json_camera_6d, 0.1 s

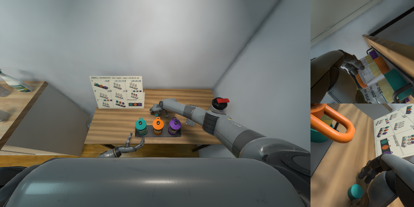R 9 91 914, 0 53 85, -96 -23 14, 48, tips 17 14 124, 26 79 125, 6 79 125, -13 40 67. L -131 244 740, 39 -70 60, -92 -34 21, 80, tips 17 2 124, 28 -95 125, 6 -95 125, -17 -96 121. Base. Head 0 58. Camera 1650, 0 -53 -85
{"right": {"position": [0.009, 0.091, 0.914], "rotation": [-0.266, 0.820, -0.507, -0.964, -0.225, 0.141], "gripper": 0.048, "thumb": [0.017, 0.014, 0.124], "index": [0.026, 0.079, 0.125], "middle": [0.006, 0.079, 0.125], "ring": [-0.013, 0.040, 0.067]}, "left": {"position": [-0.131, 0.244, 0.740], "rotation": [-0.056, 0.632, 0.773, -0.918, -0.336, 0.208], "gripper": 0.080, "thumb": [0.017, 0.002, 0.124], "index": [0.028, -0.095, 0.125], "middle": [0.006, -0.095, 0.125], "ring": [-0.017, -0.096, 0.121]}, "base": [0.000, 0.000, 0.000], "head": [0.001, 1.014]}

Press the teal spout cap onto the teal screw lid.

{"right": {"position": [0.010, 0.094, 0.920], "rotation": [-0.266, 0.821, -0.506, -0.964, -0.226, 0.140], "gripper": 0.048, "thumb": [0.017, 0.014, 0.123], "index": [0.027, 0.079, 0.125], "middle": [0.006, 0.079, 0.125], "ring": [-0.013, 0.040, 0.067]}, "left": {"position": [-0.130, 0.244, 0.739], "rotation": [-0.057, 0.631, 0.773, -0.918, -0.337, 0.207], "gripper": 0.080, "thumb": [0.016, 0.002, 0.124], "index": [0.028, -0.095, 0.125], "middle": [0.006, -0.095, 0.125], "ring": [-0.017, -0.096, 0.121]}, "base": [0.000, 0.000, 0.000], "head": [0.000, 1.013]}
